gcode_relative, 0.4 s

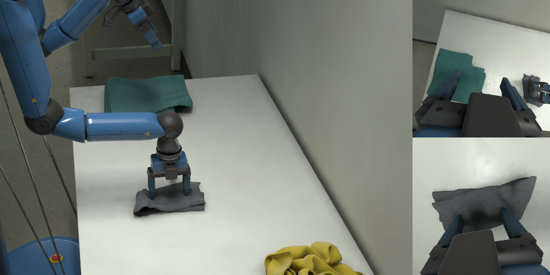R 442 -238 846, 0 0 -100, -100 1 0, 86. L 464 145 1140, 52 -1 -85, -1 -100 0, 94. Base. Camera 202 -1587 1965, 20 80 -56, 97 -22 4

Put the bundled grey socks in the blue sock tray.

T1 G91 G1 X0.3 Y0.8 Z-2.5
